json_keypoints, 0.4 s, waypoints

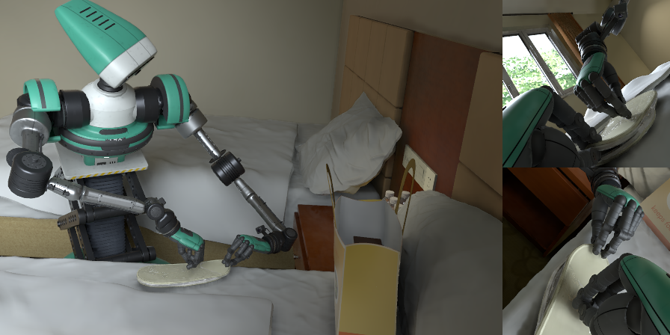R 503 121 31, 0 1 -100, 34 94 1, 0, tips 15 51 119, 23 54 126, 5 40 118, -10 43 57, -22 42 52. L 536 225 33, 7 -82 -57, -5 57 -82, 0, tips 15 -34 124, 24 -46 124, 6 -46 125, -10 -43 56, -22 -42 51. Camera 1709 -420 819, -81 49 -34, 50 86 5
{"right": {"points": [502.7, 119.3, 150.9, 499.4, 111.1, 30.8, 506.3, 129.9, 31.0], "thumb": [15.5, 50.8, 119.5], "index": [23.3, 53.6, 126.2], "middle": [5.0, 40.2, 118.4], "ring": [-10.1, 42.5, 56.8], "little": [-22.2, 41.6, 52.0]}, "left": {"points": [527.1, 323.4, 101.0, 535.3, 230.8, 24.5, 536.4, 219.5, 41.0], "thumb": [15.0, -34.0, 124.0], "index": [23.9, -46.3, 124.4], "middle": [6.0, -46.3, 125.1], "ring": [-9.8, -42.7, 55.6], "little": [-21.8, -42.0, 50.6]}}

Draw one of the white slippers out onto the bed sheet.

{"right": {"points": [503.0, 119.7, 164.4, 489.9, 84.9, 44.1, 516.2, 156.5, 44.7], "thumb": [14.8, 11.3, 124.5], "index": [23.2, 84.0, 124.3], "middle": [6.6, 82.5, 125.5], "ring": [-10.0, 40.8, 64.2], "little": [-21.2, 39.6, 56.0]}, "left": {"points": [527.2, 323.6, 101.1, 535.3, 231.1, 24.5, 536.4, 219.8, 40.9], "thumb": [18.0, -62.0, 112.0], "index": [18.5, -33.2, 118.4], "middle": [4.3, -33.9, 117.5], "ring": [-10.2, -42.1, 56.1], "little": [-21.4, -41.7, 50.8]}}
